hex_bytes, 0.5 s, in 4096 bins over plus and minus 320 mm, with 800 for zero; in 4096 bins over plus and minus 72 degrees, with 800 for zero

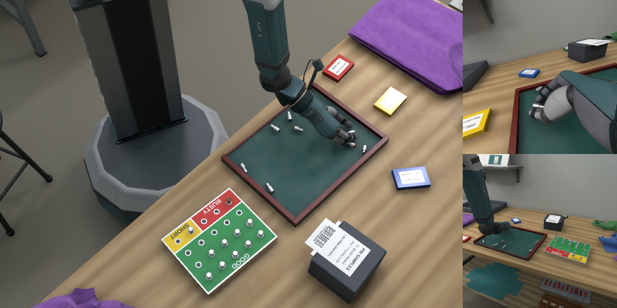R 281 1109 772, 76 63 17, 22 0 -98, 10, tips 15 29 124, 15 64 126, 6 44 74. Camera 1133, -1 84 54, 100 1 0

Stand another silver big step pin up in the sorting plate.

7F9800807803803801FB58018228008077D7800800800800
